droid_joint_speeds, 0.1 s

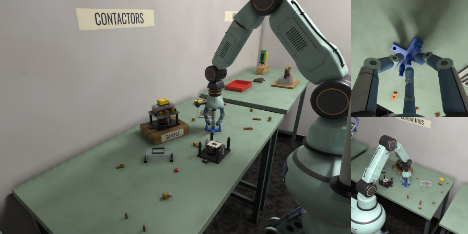R joints 11 28 113 3 31 52, 429 -88 38, 0 0 -100, 42 -91 0, 25, tips 0 -20 147, 18 10 147, -18 10 146. Torso joints 286. Base. Camera 3 807 512, 54 -74 -41, -81 -58 -3

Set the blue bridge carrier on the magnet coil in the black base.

[0.00, 0.07, 0.01, 0.01, -0.08, 0.00, 0.82, 0.000, 0.000, 0.000, 0.000, 0.000, 0.000, 0.000, 0.000, 0.000, 0.000, 0.000, 0.000, 0.00]
